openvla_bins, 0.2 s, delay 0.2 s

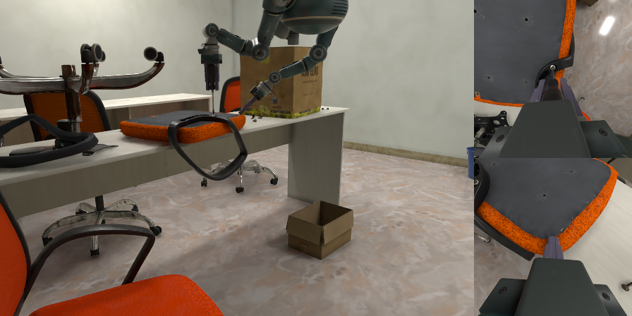R 20 -221 1812, -70 70 17, -2 -26 97, 0. L -104 -299 1589, 2 97 25, 95 7 -31, 30. Camera 1075, -1 -97 -25

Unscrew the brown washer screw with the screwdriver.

128 128 128 128 128 128 0 127 129 128 127 130 128 1
